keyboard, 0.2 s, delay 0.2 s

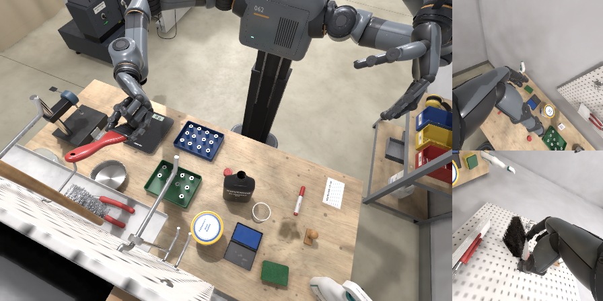R -228 453 308, -39 22 -89, 89 -16 -43, 29, tips 15 14 124, 26 73 125, 6 45 63, -14 43 57. L 314 324 337, -77 60 -20, -50 -39 77, 96, tips 17 13 122, 29 -106 124, 6 -107 125, -18 -107 121. Camera 943, 3 87 50, 100 -4 0

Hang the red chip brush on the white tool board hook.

R> a1 f4 s2 x15
